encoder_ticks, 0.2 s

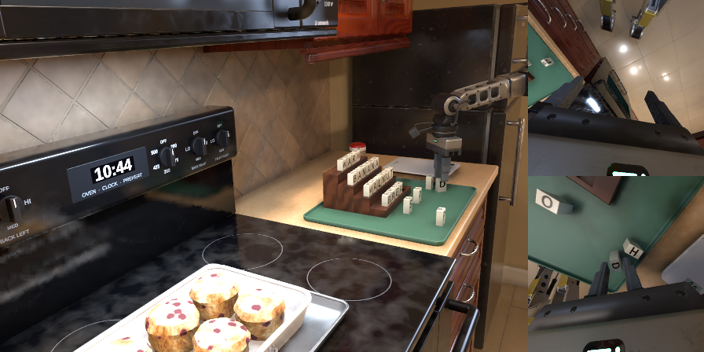R joints 74 121 -82 124 -87 81 9, 206 -493 53, 0 0 -100, -9 -100 0, 26. L joints 127 14 -83 104 -51 95 -86, 280 -12 276, 0 0 -100, 0 100 0, 110. Torso joints 427. Camera 1006 612 470, -22 -93 -29, -97 25 -6
2889,3421,1117,3453,1064,2967,2146,26,3492,2206,1103,3226,1465,3134,1069,110,427

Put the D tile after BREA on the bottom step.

2880,3415,1090,3452,1047,2935,2151,26,3492,2207,1103,3227,1465,3134,1069,110,427
